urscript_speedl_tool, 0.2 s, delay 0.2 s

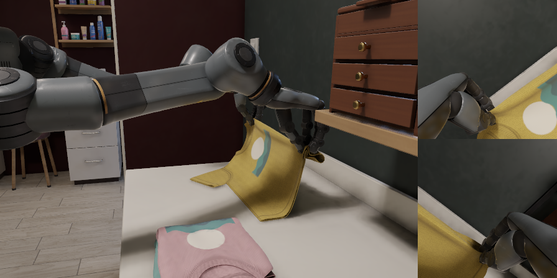R 189 168 639, 28 96 7, 93 -29 21, 0, tips 16 37 124, 24 51 125, 6 52 125, -13 48 121. L 126 168 907, 28 96 7, -93 29 -21, 0, tips 16 -36 124, 24 -52 125, 6 -51 126, -13 -48 121. Base. Camera 310, 0 24 97, 100 1 0

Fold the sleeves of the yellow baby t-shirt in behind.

speedl(in_tool([0.027, 0.052, -0.064, -0.19, 0.00, 0.00]), a=5) # right
rq_move(255) # right
set_thumb([0.000, 0.000, 0.000]) # right
set_index([0.000, 0.000, 0.000]) # right
set_middle([0.000, 0.000, 0.000]) # right
set_ring([0.000, 0.000, 0.000]) # right
speedl(in_tool([-0.021, -0.048, -0.061, 0.19, -0.02, 0.00]), a=5) # left
rq_move(255) # left
set_thumb([0.000, 0.000, 0.000]) # left
set_index([0.000, 0.000, 0.000]) # left
set_middle([0.000, 0.000, 0.000]) # left
set_ring([0.000, 0.000, 0.000]) # left
set_base([0.000, 0.000, 0.00])
